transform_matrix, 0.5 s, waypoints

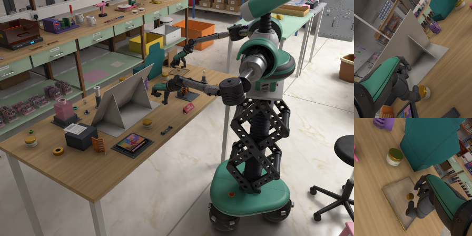R 620 -424 29, -1 0 -100, 95 31 -1, 21, tips 16 22 106, 17 72 108, 6 43 74, -10 40 67, -21 39 60. L 512 277 152, 33 4 -94, -84 47 -27, 32, tips 16 -15 108, 15 -80 109, 6 -44 74, -10 -40 66, -22 -39 59. Base. Camera -55 1710 1004, 26 -81 -53, -95 -30 0
right matrix: -0.307 0.952 -0.008 0.620 0.952 0.307 -0.001 -0.424 0.001 -0.008 -1.000 0.029; gripper: 0.021; thumb: 0.016 0.022 0.106; index: 0.017 0.072 0.108; middle: 0.006 0.043 0.074; ring: -0.010 0.040 0.067; little: -0.021 0.039 0.060
left matrix: -0.433 -0.841 0.325 0.512 -0.883 0.468 0.035 0.277 -0.182 -0.272 -0.945 0.152; gripper: 0.032; thumb: 0.016 -0.015 0.108; index: 0.015 -0.080 0.109; middle: 0.006 -0.044 0.074; ring: -0.010 -0.040 0.066; little: -0.022 -0.039 0.059
base: 0.000 0.000 0.000

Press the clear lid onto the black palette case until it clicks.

right matrix: -0.308 0.951 -0.008 0.622 0.951 0.308 -0.002 -0.423 0.000 -0.008 -1.000 0.001; index: 0.017 0.073 0.108; ring: -0.010 0.041 0.066; little: -0.021 0.039 0.059
left index: 0.015 -0.079 0.110; middle: 0.006 -0.043 0.074; little: -0.021 -0.039 0.059
